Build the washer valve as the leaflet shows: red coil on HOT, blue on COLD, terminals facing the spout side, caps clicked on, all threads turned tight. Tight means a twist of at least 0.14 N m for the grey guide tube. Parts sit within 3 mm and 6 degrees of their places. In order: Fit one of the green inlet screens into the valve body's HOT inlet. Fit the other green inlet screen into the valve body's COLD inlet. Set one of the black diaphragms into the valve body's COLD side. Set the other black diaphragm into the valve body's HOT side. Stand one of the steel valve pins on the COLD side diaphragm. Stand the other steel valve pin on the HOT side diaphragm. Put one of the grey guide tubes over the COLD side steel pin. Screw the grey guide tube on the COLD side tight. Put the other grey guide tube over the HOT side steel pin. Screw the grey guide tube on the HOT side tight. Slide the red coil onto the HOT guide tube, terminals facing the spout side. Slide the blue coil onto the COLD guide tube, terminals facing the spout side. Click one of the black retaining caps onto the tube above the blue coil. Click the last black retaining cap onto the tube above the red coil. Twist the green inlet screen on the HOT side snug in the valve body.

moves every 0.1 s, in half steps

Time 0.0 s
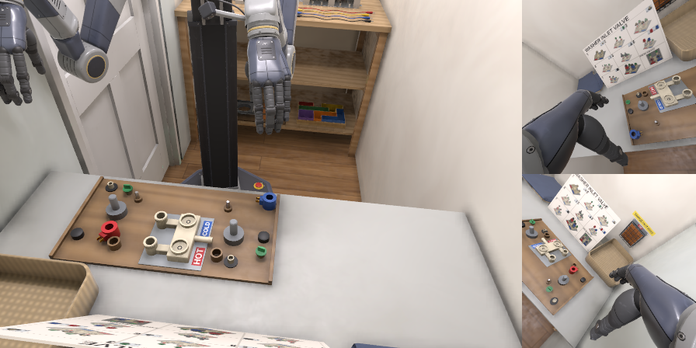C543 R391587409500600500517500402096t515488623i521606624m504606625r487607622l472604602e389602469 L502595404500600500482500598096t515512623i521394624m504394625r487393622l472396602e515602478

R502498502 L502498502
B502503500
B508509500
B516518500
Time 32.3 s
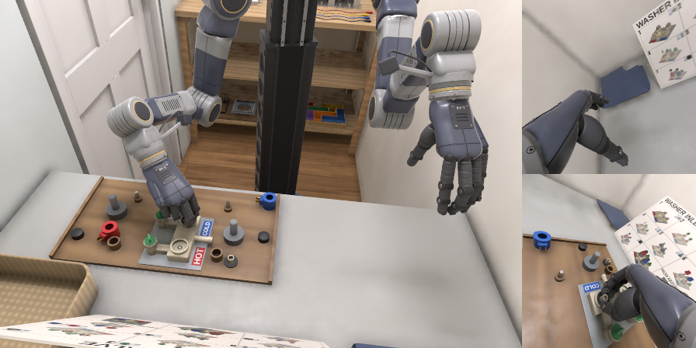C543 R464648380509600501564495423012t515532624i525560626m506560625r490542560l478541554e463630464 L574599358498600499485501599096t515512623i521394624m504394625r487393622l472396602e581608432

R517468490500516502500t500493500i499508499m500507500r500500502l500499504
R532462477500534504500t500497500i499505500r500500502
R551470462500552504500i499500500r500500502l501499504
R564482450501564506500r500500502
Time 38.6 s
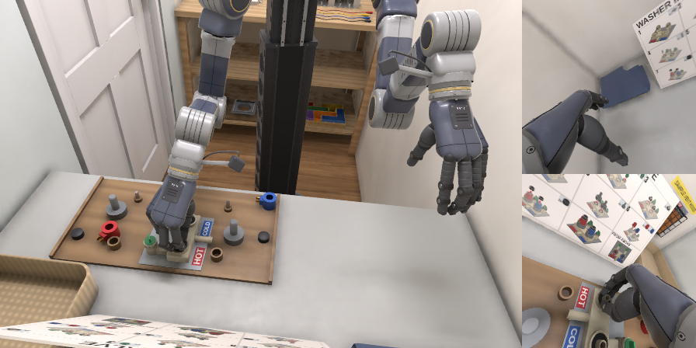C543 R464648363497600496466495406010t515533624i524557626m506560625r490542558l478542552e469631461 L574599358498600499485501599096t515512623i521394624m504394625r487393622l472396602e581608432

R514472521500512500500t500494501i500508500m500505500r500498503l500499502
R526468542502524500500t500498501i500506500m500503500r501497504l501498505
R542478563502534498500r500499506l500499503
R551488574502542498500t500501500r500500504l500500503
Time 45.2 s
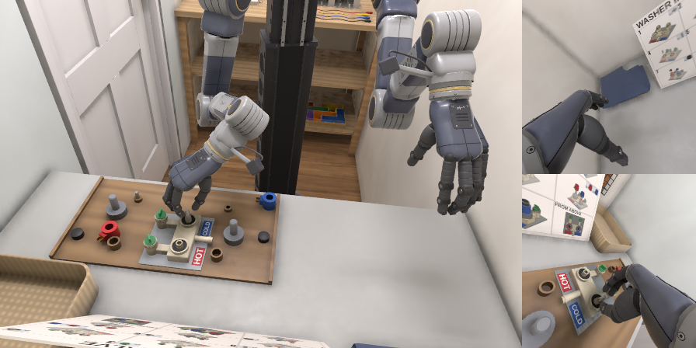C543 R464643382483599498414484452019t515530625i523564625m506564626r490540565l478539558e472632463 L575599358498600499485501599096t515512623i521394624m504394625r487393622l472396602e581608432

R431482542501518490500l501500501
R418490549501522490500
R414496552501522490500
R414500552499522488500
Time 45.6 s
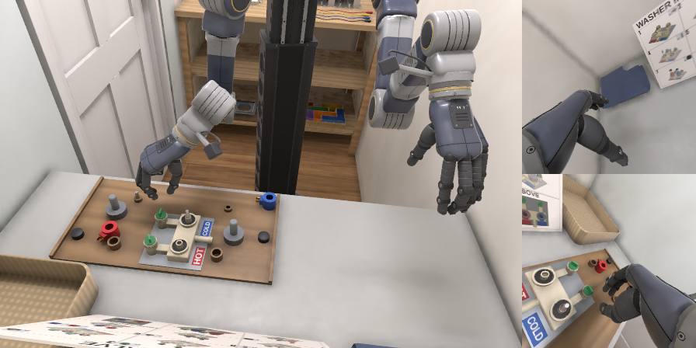C543 R450641390490599500407491463019t515529625i523564625m506564626r490540566l479539559e476632468 L574599358498600499485501599096t515512623i521394624m504394625r487393622l472396602e581608432

R418510549499524488500
R424518545499522490500
R447524533499518494500
R471524519500512496500
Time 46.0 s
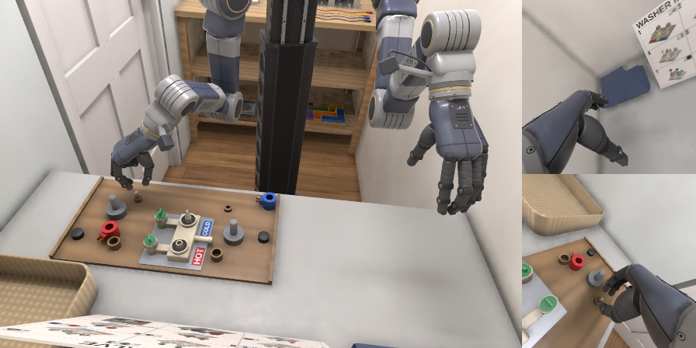C543 R432644400499600501402500480019t515529625i523564625m506564626r490540566l479539559e479632471 L574599358498600499485501599096t515512623i521394624m504394625r487393622l472396602e581608432

R489516509
R498506504500502500500
R500500502
hold
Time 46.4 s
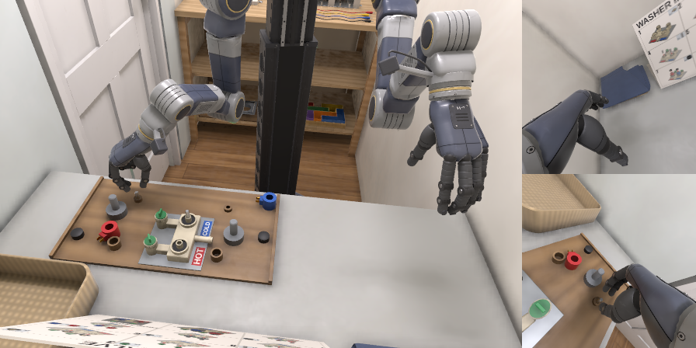C543 R431647401500600501401500483019t515529625i523564625m506564626r490540566l479539559e480632471 L575599358498600499485501599096t515512623i521394624m504394625r487393622l472396602e581608432

hold
R500512504t500506500i500495500m500494500
R500524504498500500500
R500528504t500506500i500494500m500494500
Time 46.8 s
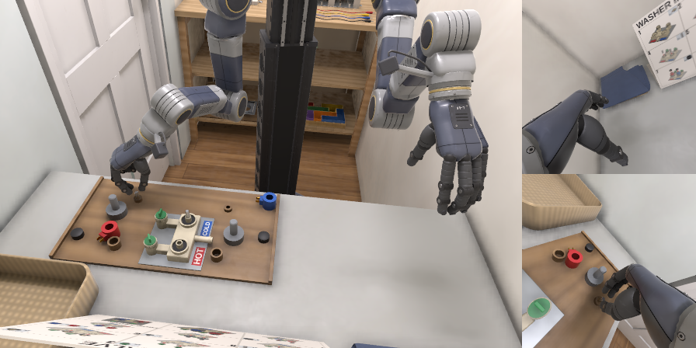C543 R430650402500600500401500483010t515534625i523560626m506559626r490540566l479539559e481632473 L574599358498600499485501599096t515512623i521394624m504394625r487393622l472396602e581608432

R500526504t500505500i500494500m500494500
R500518504t500505500i500494500m500494500
R500508502t500505500i500494500m500494500
R500504502t500502499i500498499m500499499
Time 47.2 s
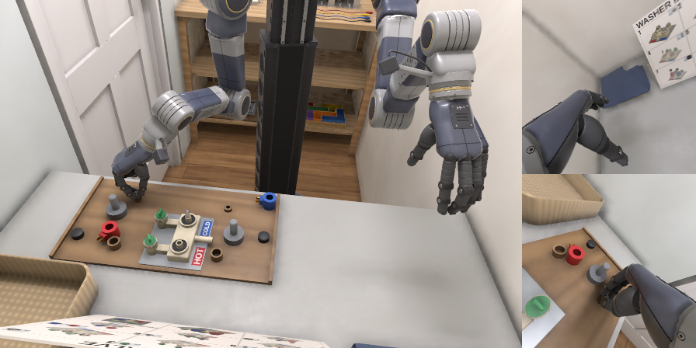C543 R430654402500600500401500483001t515538625i524554626m506553626r490540566l479539559e484632474 L575599358498600499485501599096t515512623i521394624m504394625r487393622l472396602e581608432

Rt501506497i499497498m500498498r500500499l500500499
Rt501508497r500500497l500500497
R500496502i499497499m500498499
R500486502m500497499r500500497l500500498
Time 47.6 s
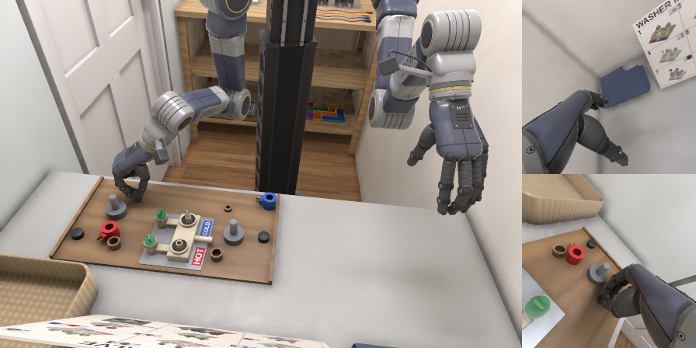C543 R430653402500600500401500483000t515540624i524555626m506553625r490540563l479540556e484632474 L575599358498600499485501599096t515512623i521394624m504394625r487393622l472396602e581608432

R502472500r500500497l500500498
R511450491l500501498
R520436478r500500497l500501498
R538442457e431494448
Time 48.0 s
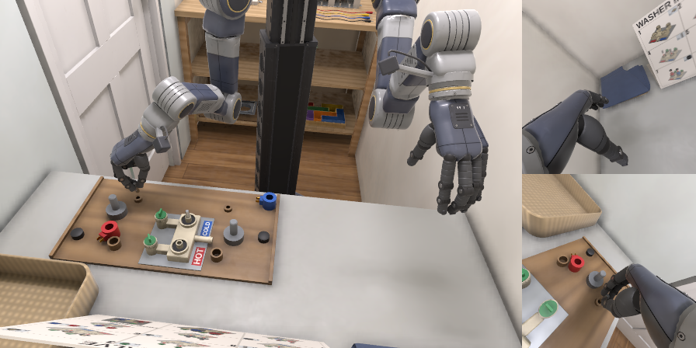C543 R433643398500600500401500483000t515540624i524555626m506553625r491540560l479540554e478632470 L574598358498600498485501599096t515512623i521394624m504394625r487393622l472396602e581608432

R553458437e426488436
R560476429r499501499l500500499e438482427
R566488426
R566494426
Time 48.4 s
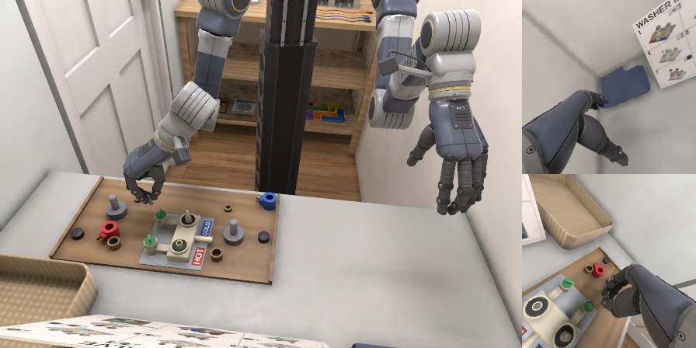C543 R447638382500600500401500483000t515540624i524555626m506553625r490541558l478541553e465629455 L574599358498600499485501599096t515512623i521394624m504394625r487393622l472396602e581608432

R566498424
R566502424
R562506430
R548512448
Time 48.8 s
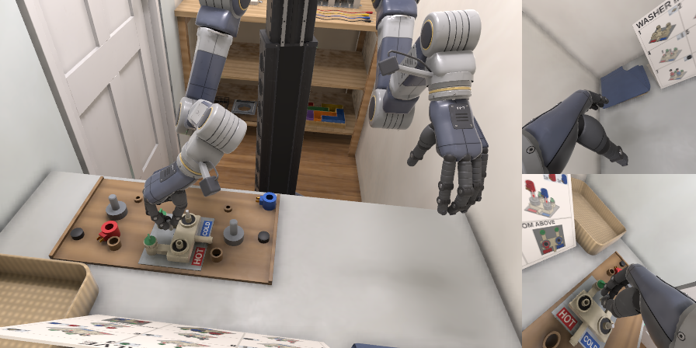C543 R459639368500600500401500483000t515540624i524555626m506553625r490541558l478541553e464623439 L574599358498600498485501599096t515512623i521394624m504394625r487393622l472396602e581608432

R529516467
R515510485
R506502496
hold
hold
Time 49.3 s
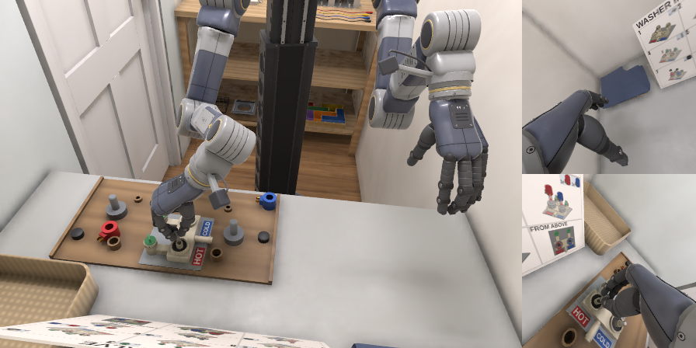C543 R463642362500600500401500483000t515540624i524555626m506553625r490541558l478541553e465622435 L574599358498600499485501599096t515512623i521394624m504394625r487393622l472396602e581608432

hold
R502500502500500504500
R504502502499500510500
R508502501499500516500
R508502503499500516500
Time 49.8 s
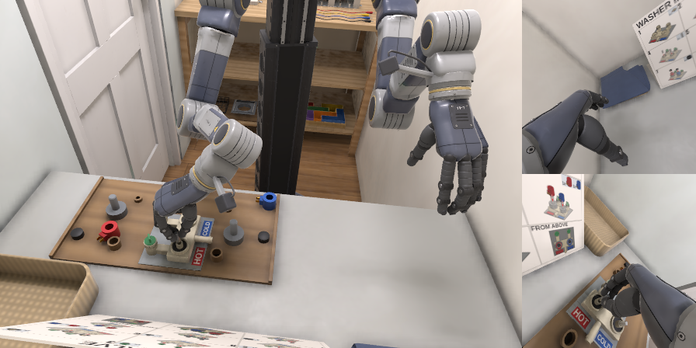C543 R464642362493600500402493483000t515540624i524555626m506553625r490541558l478541553e466622435 L574599358498600499485501599096t515512623i521394624m504394625r487393622l472396602e581608432

R506504501499500512500
R502506502
R500506502
R500508504
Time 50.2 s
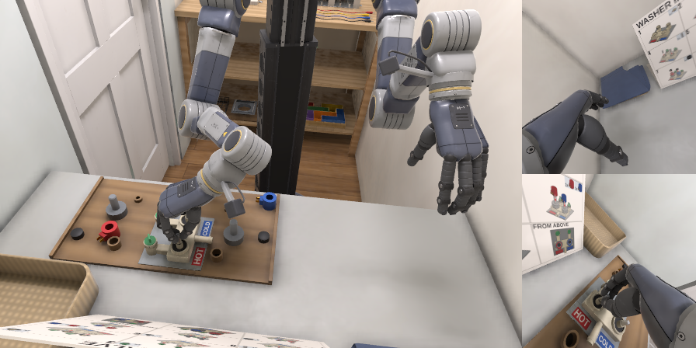C543 R464643362488599499402488483000t515540624i524555626m506553625r490541558l478541553e466622435 L575599358498600499485501599096t515512623i521394624m504394625r487393622l472396602e581608432

R500510504
R500508502e494498499
R500506502
R500504502
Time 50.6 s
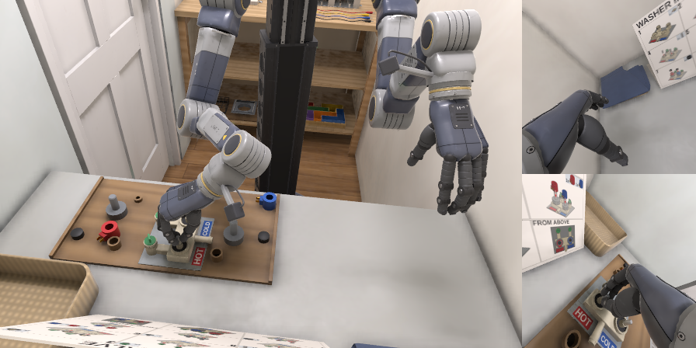C543 R464645362488599499402488483000t515540624i524555626m506553625r490541558l478541553e466622436 L575599358498600499485501599096t515512623i521394624m504394625r487393622l472396602e581608432

hold
hold
Rm500498499r500501500
R502500502500498500500t500497500i500504500m500507500r500500501l501500501
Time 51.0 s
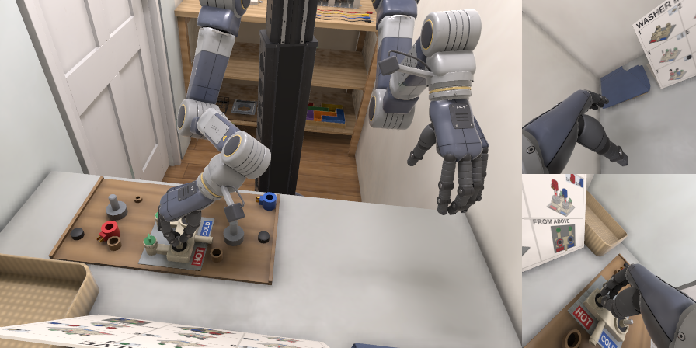C543 R464646362488599499402488483000t515540624i524555626m506553625r490541558l478541553e466622436 L575599358498600499485501599096t515512623i521394624m504394625r487393622l472396602e581608432

Rt500480501i501518501m501522501r500499504l501498503
R500496502t500473501i501524500m500526501l500499506
R500490502t500473500i499523500m500525500l500499505
R502482504500496500500i499516499m500515499r500500502
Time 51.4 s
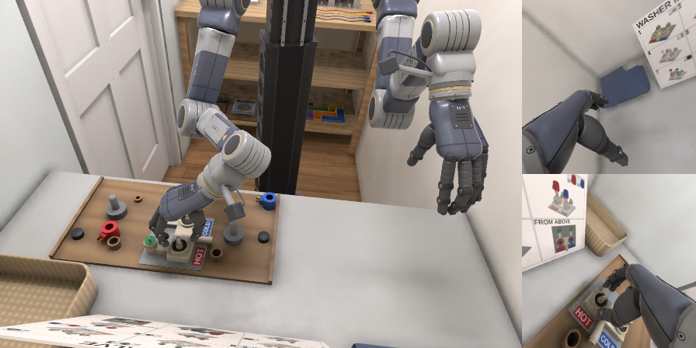C543 R464645362488599499402488482048t515515625i524578626m506579626r490540562l478539558e466622436 L574599358498600499485501599096t515512623i521394624m504394625r487393622l472396602e581608432

R509478507500478500500r500500502
R517476511500454498500r500500502
R527480516500430496500r500500502
R538486521502416496500r500500502
